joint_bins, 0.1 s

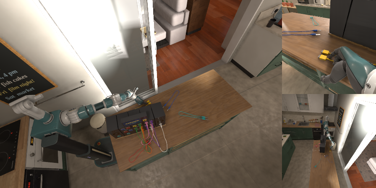R joints 49 70 -102 54 -121 66 3, 290 -738 864, 17 -53 -83, -95 -32 0, 49, tips 15 3 124, 15 90 125, 6 44 75, -10 41 66, -21 39 60. Torso joints 846. Base. Camera -465 -713 2213, 54 0 -84, -23 -96 -14

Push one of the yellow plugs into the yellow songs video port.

127 128 128 125 129 125 126 130 128 128 128 128 128 128 128 128 128 128 128 128 128 128 128 128 128 128 128
